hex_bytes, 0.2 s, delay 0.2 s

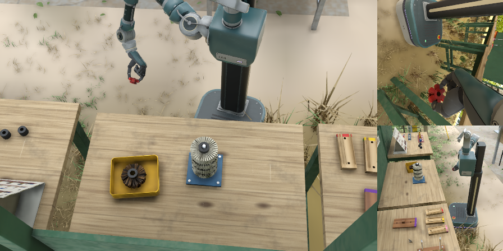R -351 1677 1213, -36 62 -70, 93 29 -22, 21, tips 16 22 124, 15 70 125, 7 45 62, -10 43 56, -22 42 51. Base. Camera 2329, -4 87 49, 100 5 0

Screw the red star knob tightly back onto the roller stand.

5C875A86B8726888A1EFD800800800800800800800800800800800800800800800800800800
